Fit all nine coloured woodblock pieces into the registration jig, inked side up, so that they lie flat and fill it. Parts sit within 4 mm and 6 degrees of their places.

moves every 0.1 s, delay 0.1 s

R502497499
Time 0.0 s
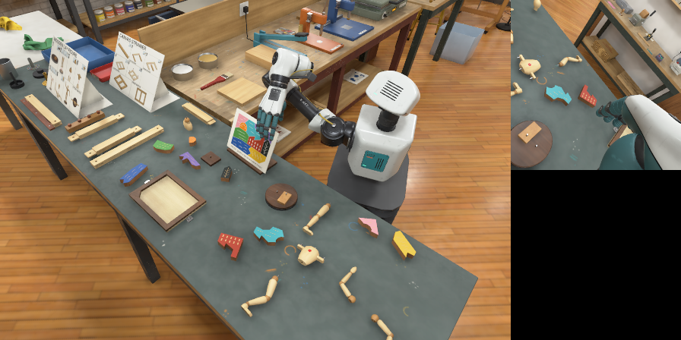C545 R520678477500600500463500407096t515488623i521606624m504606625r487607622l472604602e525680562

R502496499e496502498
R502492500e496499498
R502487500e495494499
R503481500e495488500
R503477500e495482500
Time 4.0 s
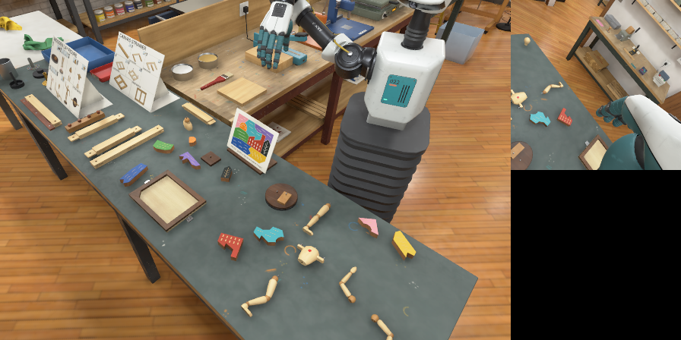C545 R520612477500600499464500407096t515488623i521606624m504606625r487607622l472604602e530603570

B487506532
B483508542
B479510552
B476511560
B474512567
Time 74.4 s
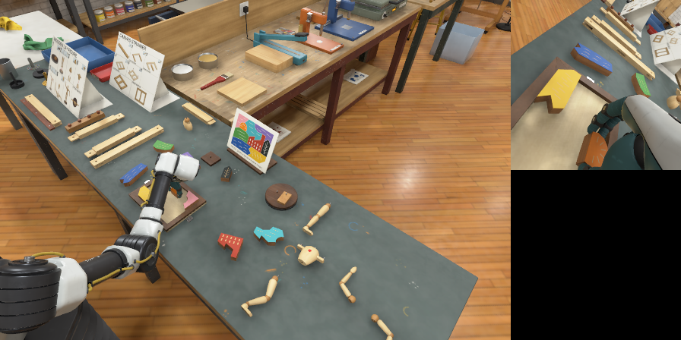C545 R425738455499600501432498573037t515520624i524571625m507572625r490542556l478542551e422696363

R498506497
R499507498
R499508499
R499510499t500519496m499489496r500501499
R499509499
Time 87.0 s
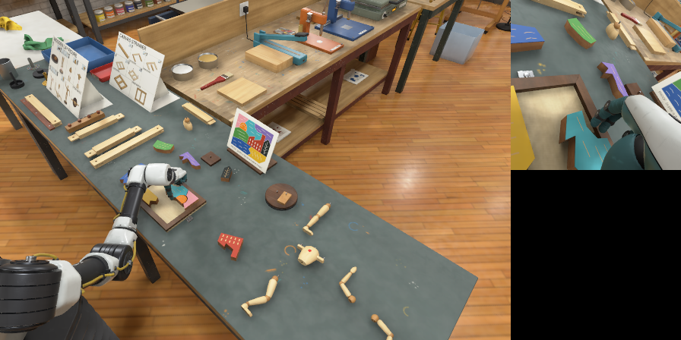C545 R423742462501600502509498600060t515508625i523583626m506583626r490540563l479539557e405702360

R521462492500497500500t500503500i500498500r500500501
R537471487500496500500t500503500
R551484482499495501500t500503500
R560493480499495501500t500500499m500499500
R563498479499495500500t500505500i500496500m500496499r500500499l500500499
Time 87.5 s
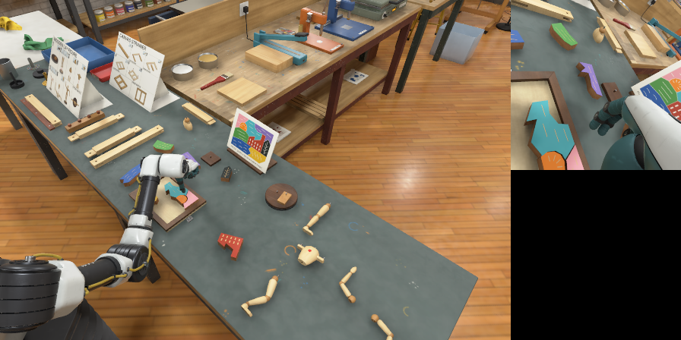C545 R439729457500600501503499600053t515512625i523580626m507580626r490540566l479539559e417702359

R562498479500494500500t500501500i500499500m500499500r499500500l500499500
R559498480500494500500t500501500m500501500r500500501l500500501
R554498482500495500500i500502500r500500501l500500501
R540498486500497500500
R526498490500498500500
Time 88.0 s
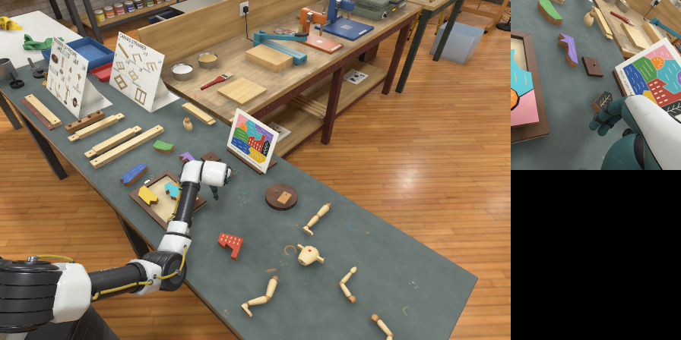C545 R467729448500600501495499600050t515514624i523579626m507579626r490540567l479539560e442697351

R511498495
hold
R499498499500500500500
hold
R499498499
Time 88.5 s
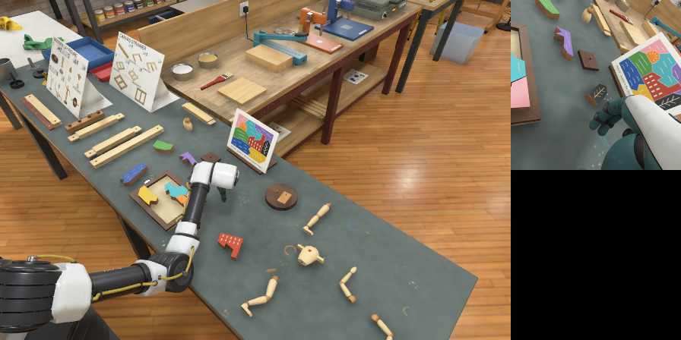C545 R474729446500600501493499600051t515514624i523579626m507580626r490540567l478539560e447695349

B501498503
B504493514
B510485528
B515478543
B519472554
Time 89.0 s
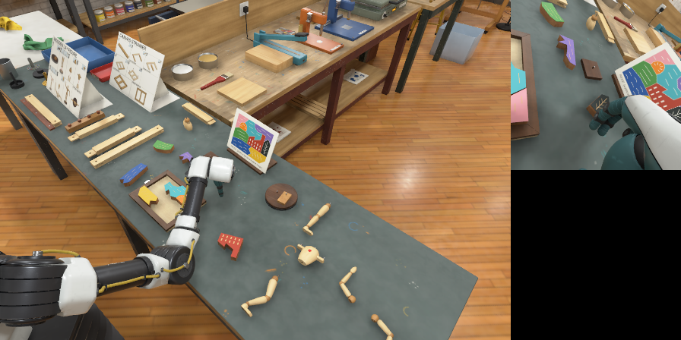C545 R469728454500600501487499599051t515514624i523579626m507580626r490540567l478539560e449695355

B523467564
B525465569
B527464573
B526464572
B524467567
